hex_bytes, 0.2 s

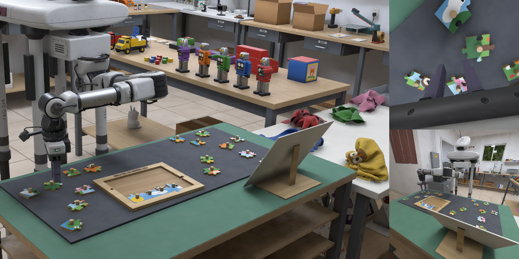R -386 680 1452, 1 100 1, -37 0 93, 30. Base. Camera 750, 2 33 94, 100 -5 0

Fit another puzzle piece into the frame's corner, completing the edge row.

A0A86881B8088107EEB96800800800
